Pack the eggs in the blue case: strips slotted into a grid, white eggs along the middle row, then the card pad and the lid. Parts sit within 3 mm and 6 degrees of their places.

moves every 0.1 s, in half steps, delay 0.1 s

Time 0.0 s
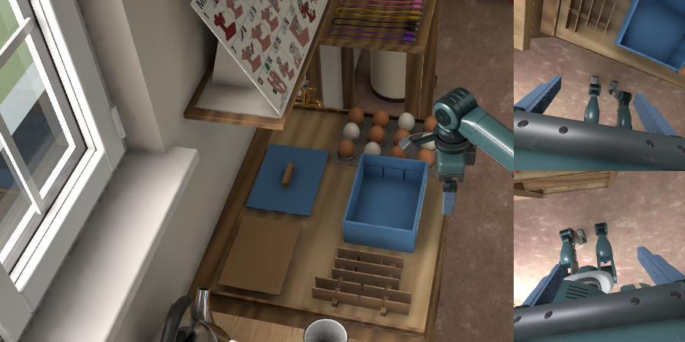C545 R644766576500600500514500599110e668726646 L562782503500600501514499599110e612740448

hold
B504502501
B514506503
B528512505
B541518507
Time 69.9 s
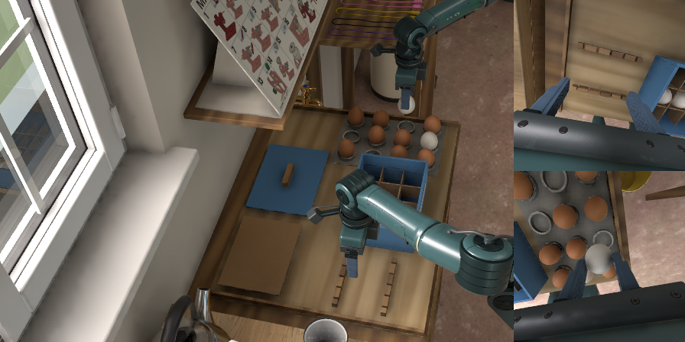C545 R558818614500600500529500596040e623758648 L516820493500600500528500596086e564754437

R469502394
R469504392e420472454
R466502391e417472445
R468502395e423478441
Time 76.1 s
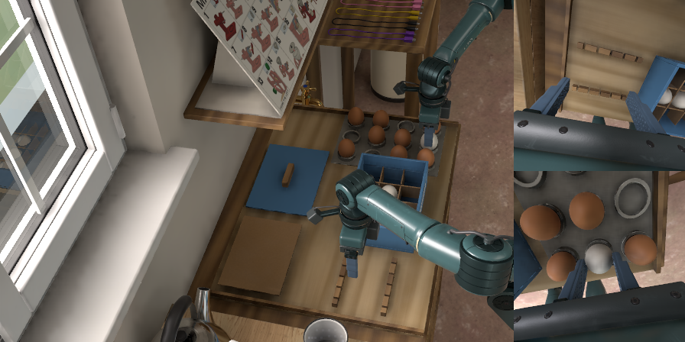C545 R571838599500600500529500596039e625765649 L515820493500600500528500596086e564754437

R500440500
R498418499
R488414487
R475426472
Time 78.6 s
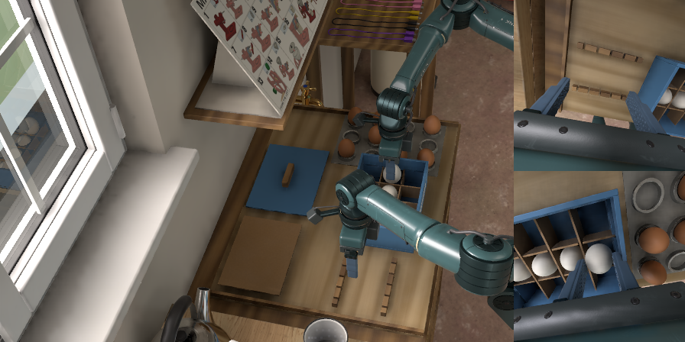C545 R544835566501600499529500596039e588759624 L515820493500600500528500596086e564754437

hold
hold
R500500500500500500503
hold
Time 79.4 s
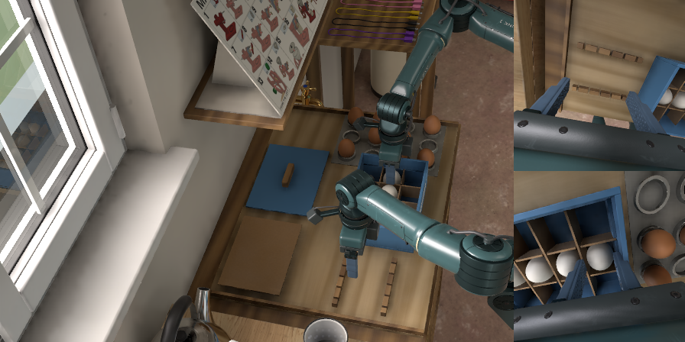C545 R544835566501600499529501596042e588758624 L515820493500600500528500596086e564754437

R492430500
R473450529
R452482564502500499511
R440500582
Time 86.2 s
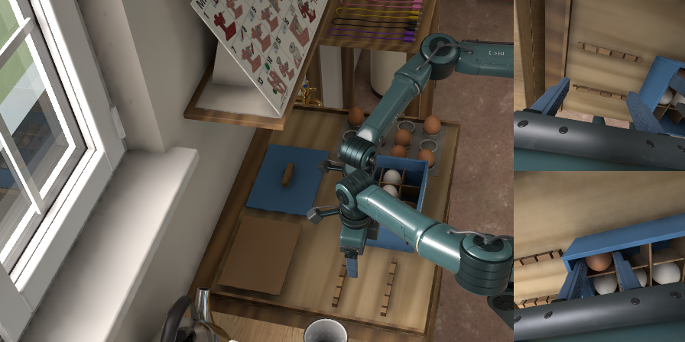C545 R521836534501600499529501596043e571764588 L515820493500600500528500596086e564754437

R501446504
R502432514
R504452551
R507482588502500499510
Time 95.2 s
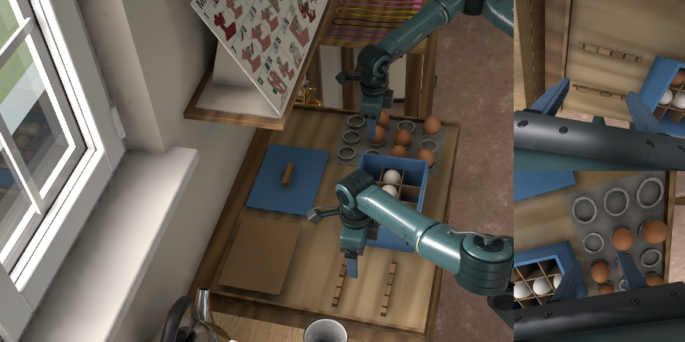C545 R536825599500600500529500596053e600757635 L515820493500600500528500596086e564754437

R512534549
R505530526
R502518508
hold
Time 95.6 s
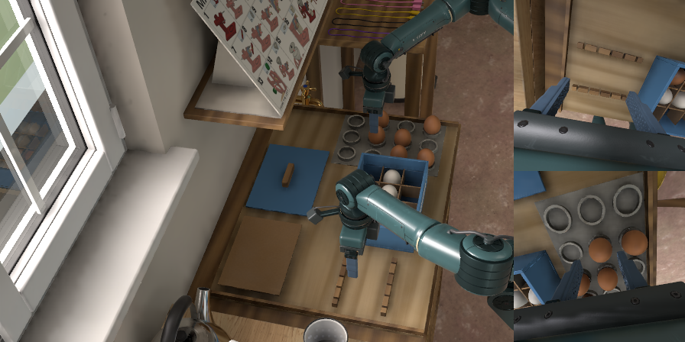C545 R539831608500600500529500596053e605761640 L515820493500600500528500596086e564754437

hold
hold
R500514500501500502500
R502530501
R502538501
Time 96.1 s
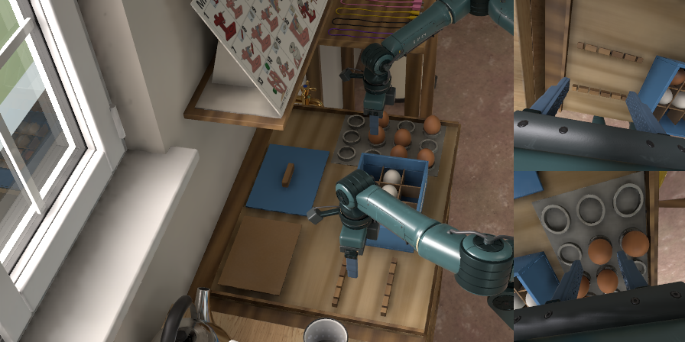C545 R539834608500600500529500596053e605762640 L516820493500600500528500596086e564754437

R502534501
R500522500
hold
hold
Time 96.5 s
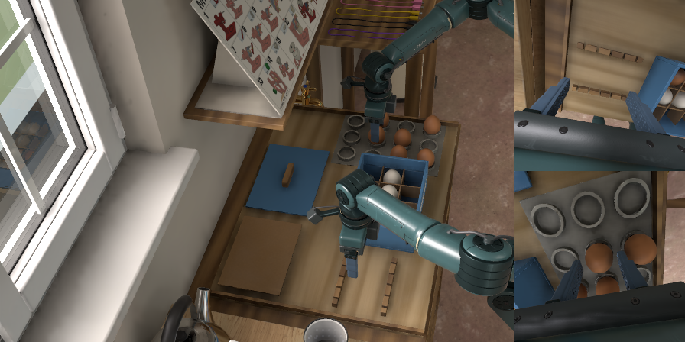C545 R539839608500600500529500596053e605764640 L515820493500600500528500596086e564754437

R500500500500500500484
hold
hold
hold
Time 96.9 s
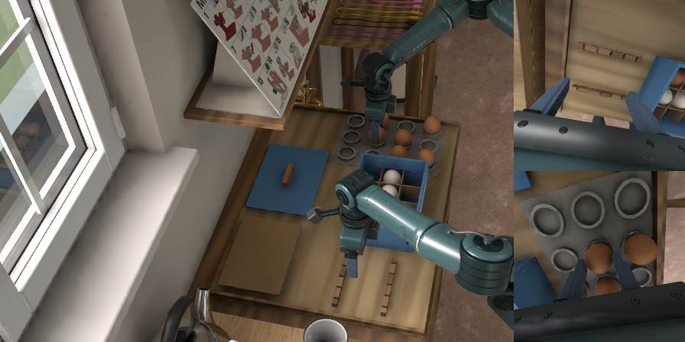C545 R539839608500600500529500596039e605764640 L515820493500600500528500596086e564754437

R500498500
R500486500
R500468500
R500440500e506474500
R499418496e508466500
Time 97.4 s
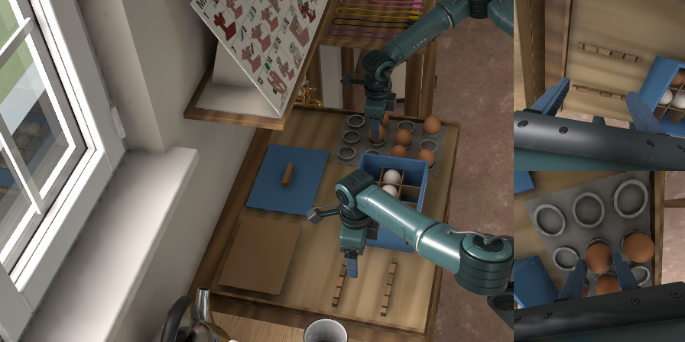C545 R539836608500600500529500596039e605763640 L515820493500600500528500596086e564754437

R495412483e500466494
R491424463e487470485
R484456436e466476470
R479488412e451486460
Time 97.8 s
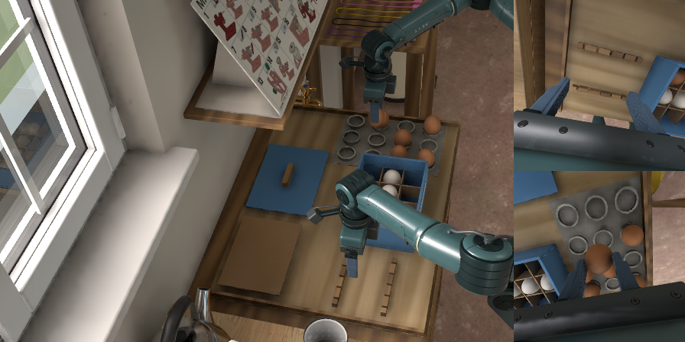C545 R538818603500600500529500596039e603755637 L516820493500600500528500596086e564754437

R477502398e442488450
R479504398e443490446
R479504398e444494441
R477504400498500499500e447496438
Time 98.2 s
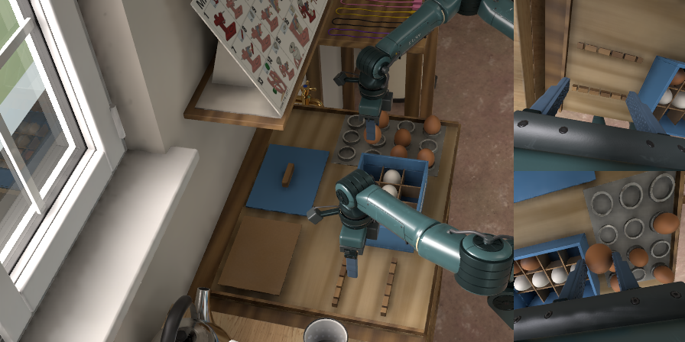C545 R533818582500600500529500596039e591753625 L515820493500600500528500596086e564754437

R477502405
R478502411
R486502431
R492502457
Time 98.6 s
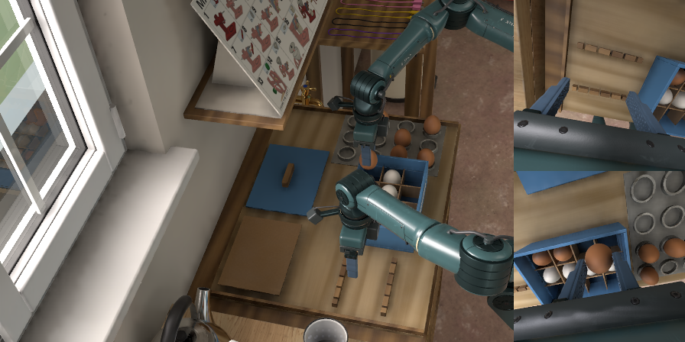C545 R529819562501600499529500596039e582753613 L515820493500600500528500596086e564754437

R494500481
hold
hold
hold
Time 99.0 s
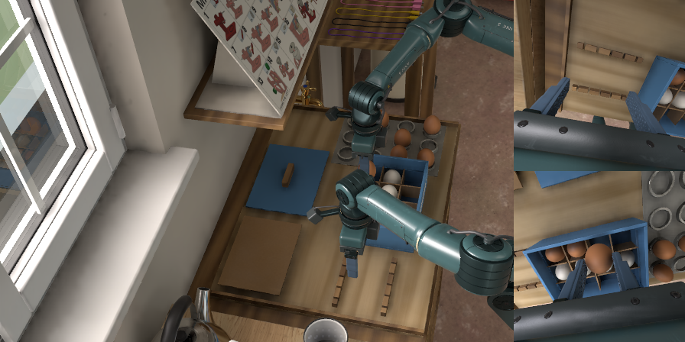C545 R528819558501600499529501596039e581753611 L515820493500600500528500596086e564754437

hold
hold
hold
R501498502
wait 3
R500516500
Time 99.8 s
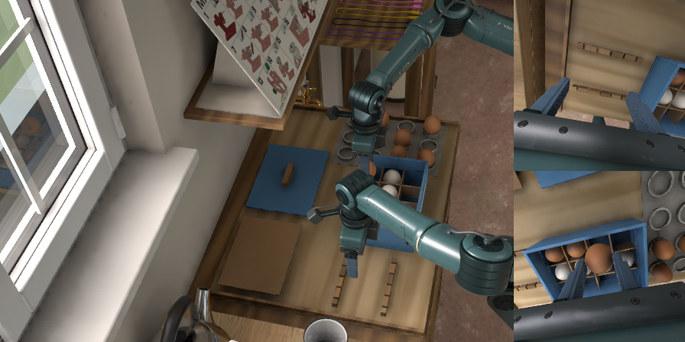C545 R528819558501600499529501596039e581753611 L515820493500600500528500596086e564754437

R502536499
R502562501
R500574500
R500570500
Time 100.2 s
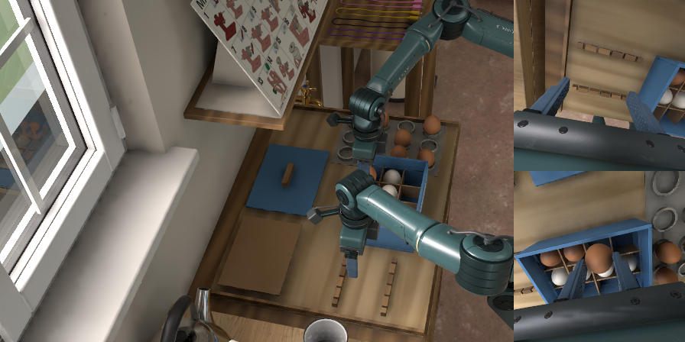C545 R528828558501600499529500596039e579758611 L516820493500600500528500596086e564754437

R500552500e494518495
R502528499
hold
hold
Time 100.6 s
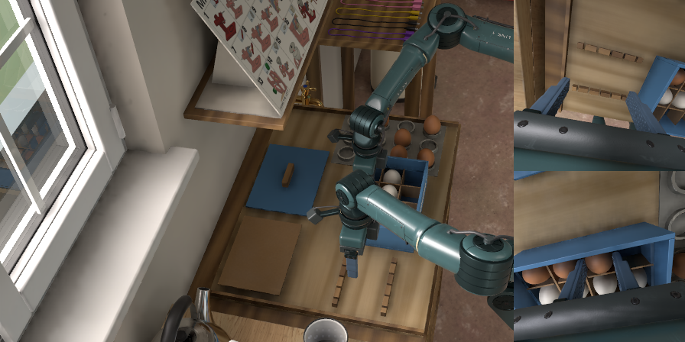C545 R528837558501600499529501596039e579761610 L515820493500600500528500596086e564754437

hold
R500500500500500500503
hold
R500498500
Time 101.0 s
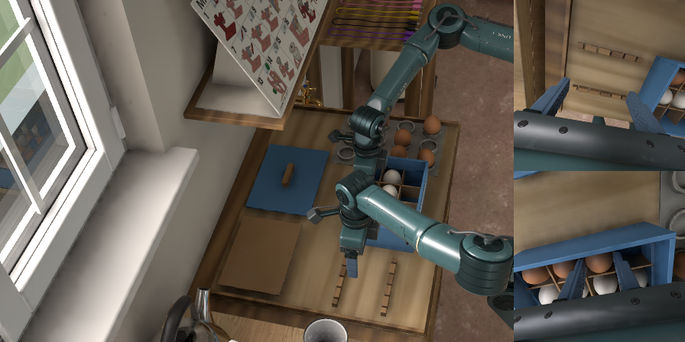C545 R528837558501600499529501596042e579761610 L516820493500600500528500596086e564754437

R500486500
R498470501
R498444501
R500428508
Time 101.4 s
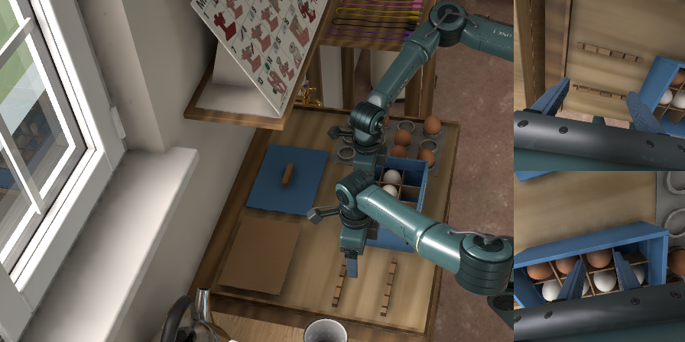C545 R528831558501600499529501596042e579758611 L515820493500600500528500596086e564754437

R510446543
R521480581500500500510
R525500601
R526502605e552498566
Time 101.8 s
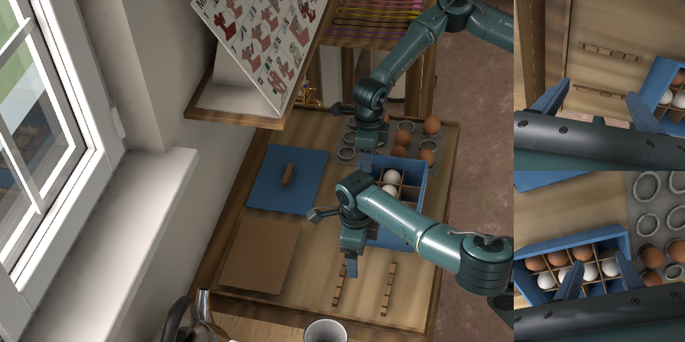C545 R532824572500600499529501596052e587755622 L515820493500600500528500596086e564754437

R526502603502500499500
R526500603
R526500603
R524500604
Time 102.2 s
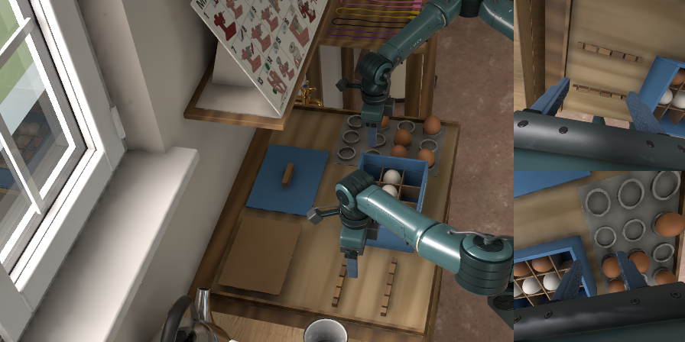C545 R537824595500600500529500596052e600756635 L515820493500600500528500596086e564754437

R526500603
R525502601
R523516593e548512530
R518528578e535514521
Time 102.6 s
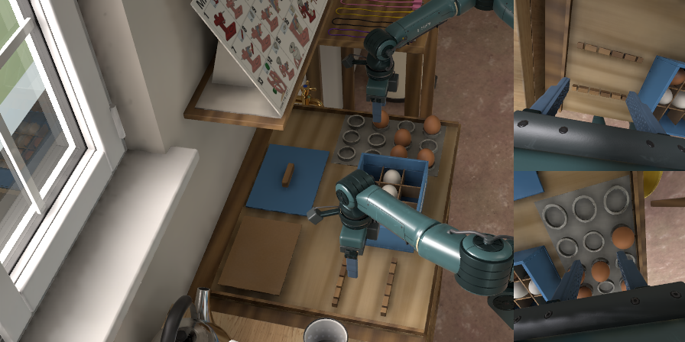C545 R542825616500600500529500596052e611759643 L516820493500600500528500596086e564754437

R513534551e522510512
R508532527e510508505
R501518510e505506503
hold
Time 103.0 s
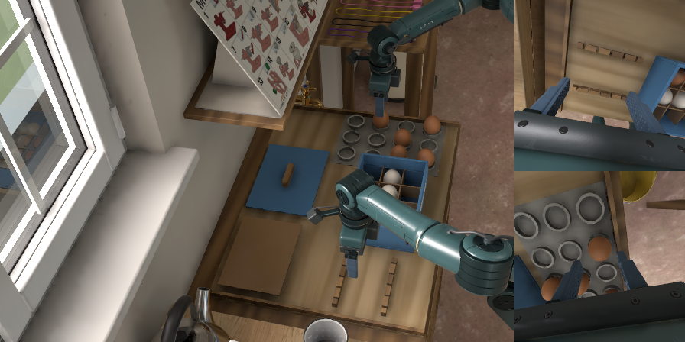C545 R544831623500600500529500596052e614762645 L515820493500600500528500596086e564754437

hold
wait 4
R499500498
hold
hold
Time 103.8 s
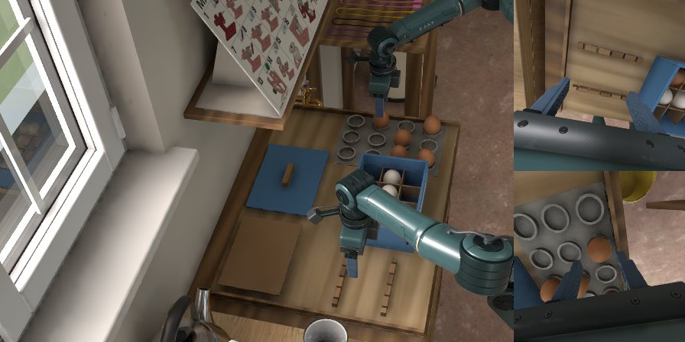C545 R543831623500600500529500596052e614762645 L515820493500600500528500596086e564754437

hold
R500516500
R498532501
R498538501
R500532500
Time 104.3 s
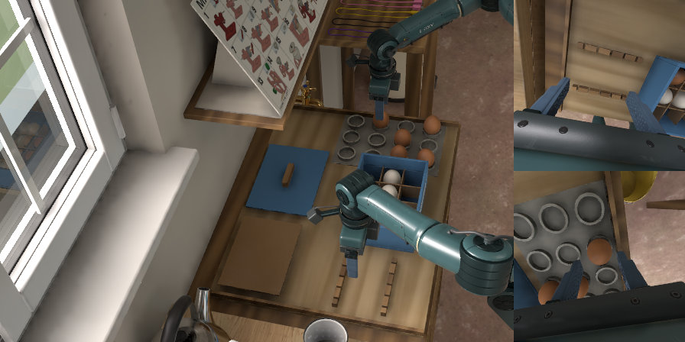C545 R543836623500600500529500596052e613763644 L516820493500600500528500596086e564754437

R502520499
R500508500
hold
R500500500500500500485
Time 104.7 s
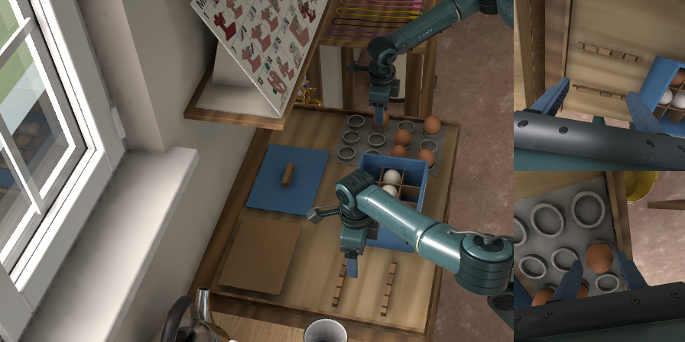C545 R543839623500600500529500596052e613764644 L516820493500600500528500596086e564754437

hold
hold
hold
R500496500
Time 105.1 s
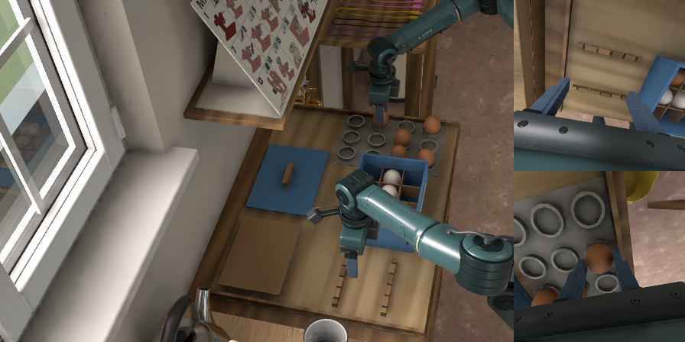C545 R543839623500600500529500596040e613764644 L515820493500600500528500596086e564754437

R500484500
R498468501
R498442499
R499418496
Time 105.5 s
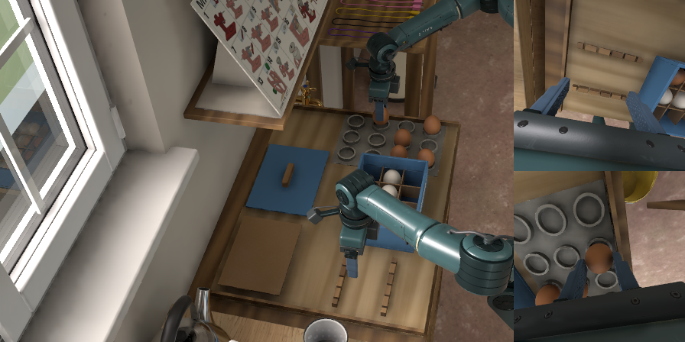C545 R543835623500600500529500596040e613763645 L515820493500600500528500596086e564754437

R497412482
R492424465e488468489
R482458432e466468476
R477488405
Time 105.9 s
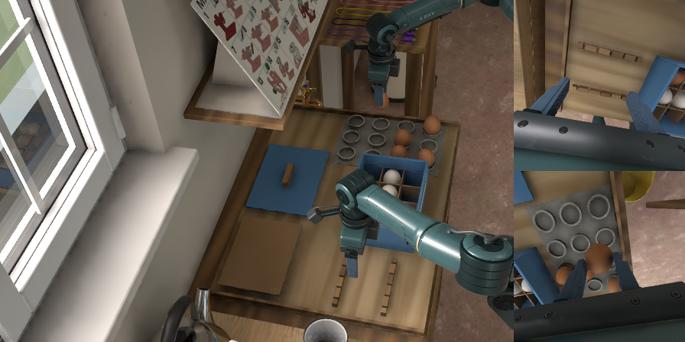C545 R542818618500600500529500596040e614758644 L516820493500600500528500596086e564754437

R475502391
R477504390
R477504392
R477504392
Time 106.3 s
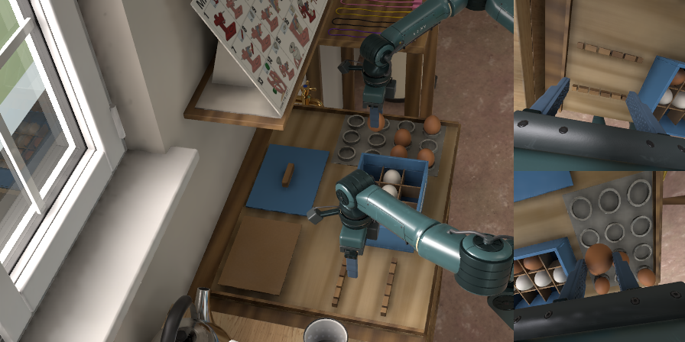C545 R537818592500600500529500596040e599754633 L516820493500600500528500596086e564754437

R476502395e441488440
R476502403e447488440
R483500426e461494453
R490502451498500501500e477496469
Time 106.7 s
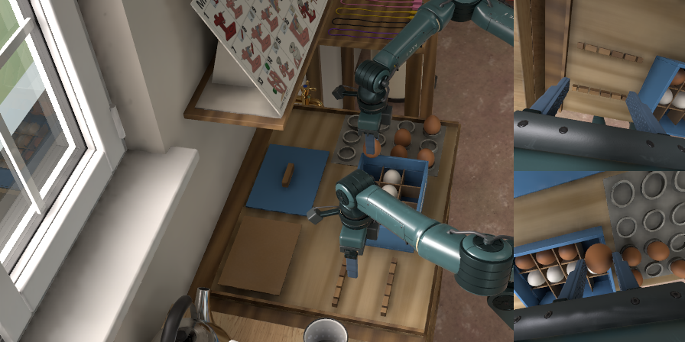C545 R532819572501600500529500596040e588752621 L515820493500600500528500596086e564754437

R496500478e490500486
R498498494
hold
hold
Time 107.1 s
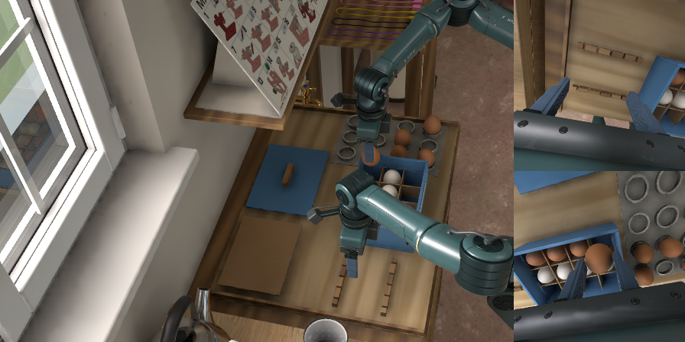C545 R532819569501600499529500596040e586752620 L516820493500600500528500596086e564755437

hold
hold
R501500502
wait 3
R500516500
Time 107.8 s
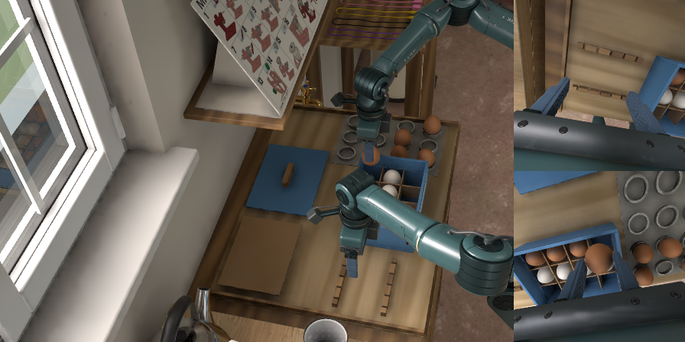C545 R532819570500600499529500596040e587752620 L515820493500600500528500596086e564754437

R501536502
R501562504
R499576504
R501566504499498498500
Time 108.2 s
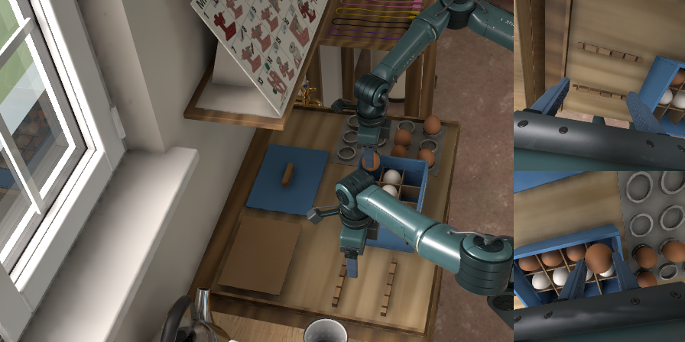C545 R532828570501600499529500596040e585758620 L515820493500600500528500596086e564754437

R501546504
R501522502
hold
R501502502
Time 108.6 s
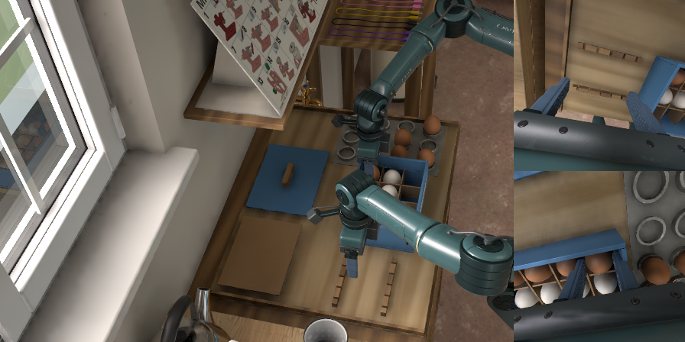C545 R532836570501600499528500596040e584761620 L515820493500600500528500596086e564754437

hold
R501502502500500500503
hold
R501500502
R501490502
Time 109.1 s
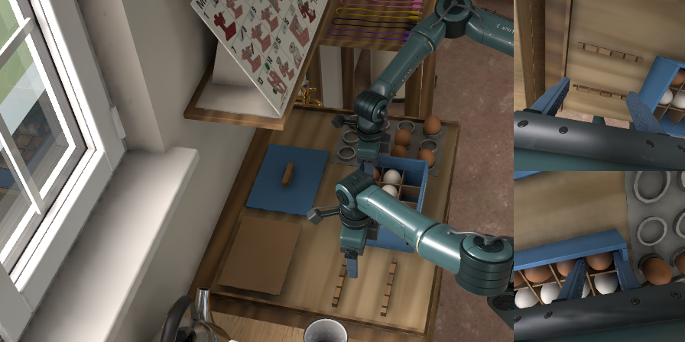C545 R532836570501600499528500596042e584761620 L515820493500600500528500596086e564755437

R500474500
R498444499e506468498
R502426499
R525448520
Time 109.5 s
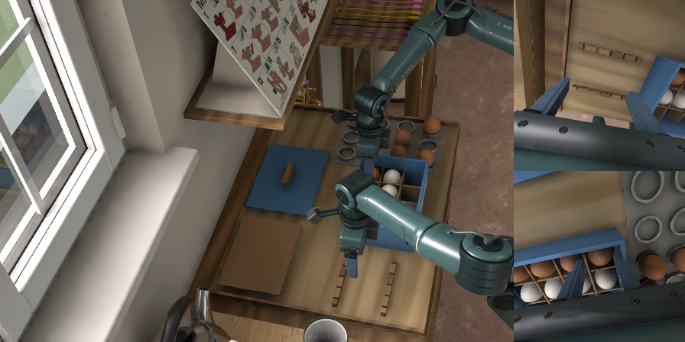C545 R532829570501600499529501596043e586756620 L515820493500600500528500596086e564754437

R551482548500502500510
R566500564
R564502565501500502500
R555516555
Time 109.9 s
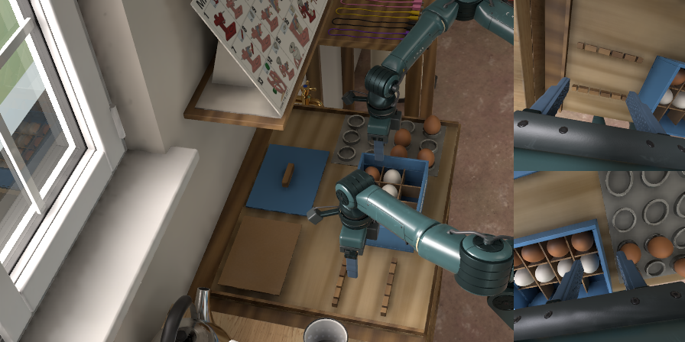C545 R542824580500600499529501596053e598755633 L516820493500600500528500596086e564754437

R543530542502500499500
R529534527
R517526514
R506514505
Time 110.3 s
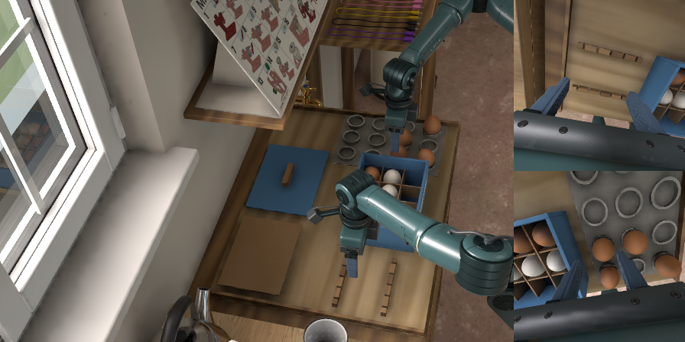C545 R550830588500600500529500596053e604758638 L515820493500600500528500596086e564754437

R502506501
Re499492498
R500500500
hold
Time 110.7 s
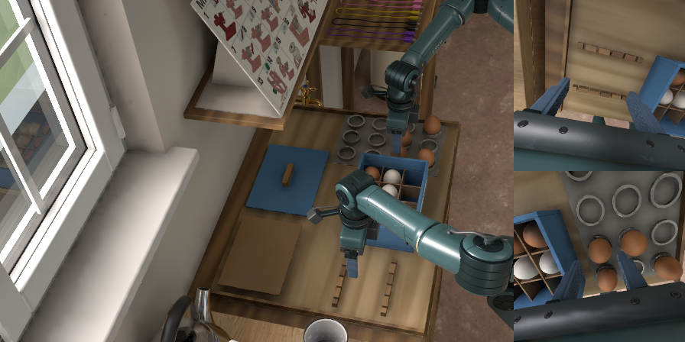C545 R550831589500600500529500596053e604757638 L515820493500600500528500596086e564754437

hold
hold
R502516499
R504532501
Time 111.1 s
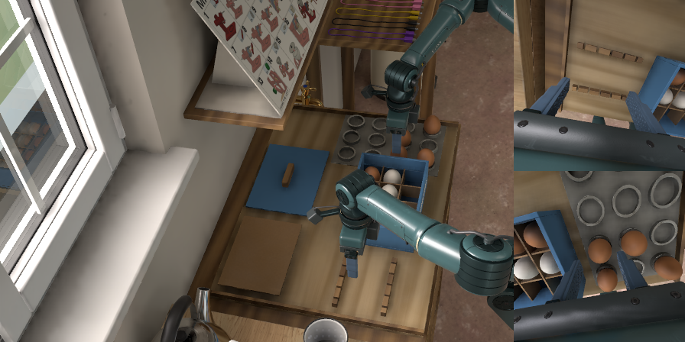C545 R550831589500600500529500596053e604757638 L515820493500600500528500596086e564754437

R502540501
R501534502
R500520500
hold
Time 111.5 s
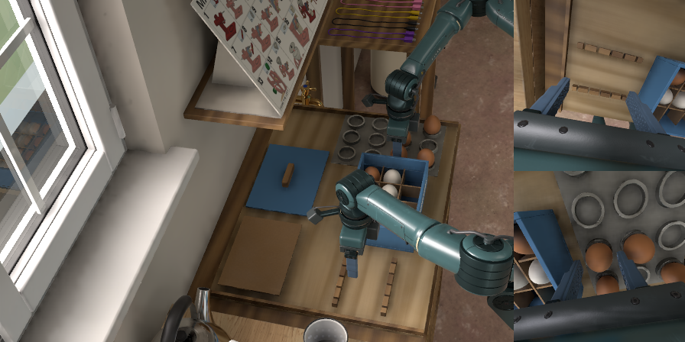C545 R551839589500600500529500596053e603760638 L515820493500600500528500596086e564754437

hold
R500500500500500500485
hold
hold
hold
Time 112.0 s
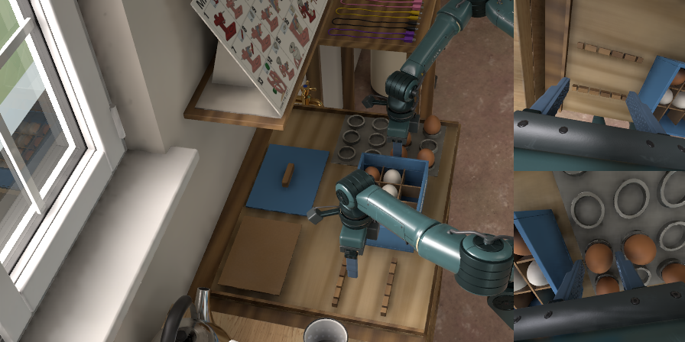C545 R551839589500600500529500596040e603761638 L515820493500600500528500596086e564754437

R500498500
R500486500
R499468498
R499440498
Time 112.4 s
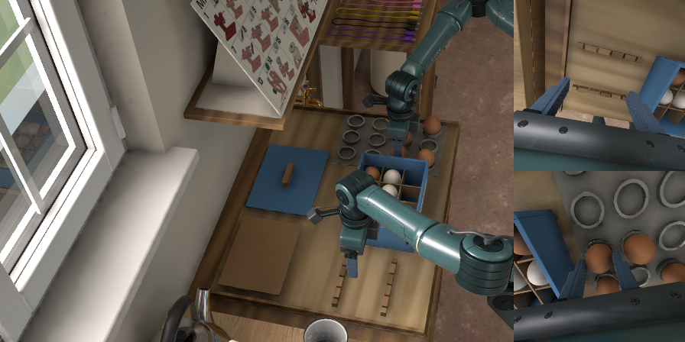C545 R551837589500600500529500596039e603760638 L515820493500600500528500596086e564754437

R499418498
R497410484e504460493
R496422464
R491454434
